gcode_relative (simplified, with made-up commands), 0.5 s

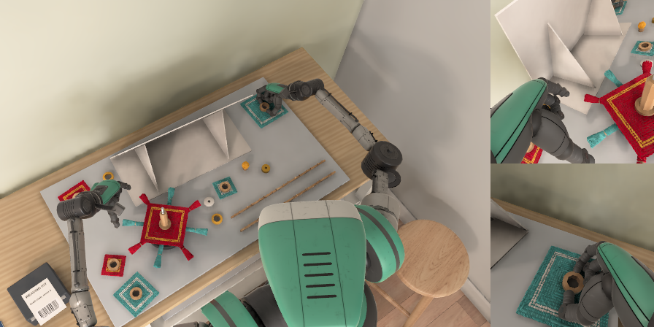R 680 -349 810, -1 43 -90, 100 0 -1, 17, tips 17 24 107, 17 68 108, 6 44 63, -10 42 56, -22 42 51. L 566 246 922, -18 -18 -97, -72 70 0, 72, tips 15 12 123, 15 -106 124, 6 -44 75, -10 -40 66, -21 -39 59. Base. Camera -45 374 2261, 35 -33 -88, -57 -82 8

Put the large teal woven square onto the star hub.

T1 G91 G1 X-36.1 Y27.2 Z53.2 A0.0 B0.0 C0.0 S2.4
T1 M100 (thumb) -0.4 -5.7 1.7
T1 M100 (index) -1.0 4.5 1.9
T1 M100 (middle) 0.0 1.0 0.1
T2 G91 G1 X0.0 Y0.0 Z0.0 A0.0 B0.0 C0.0 S71.5
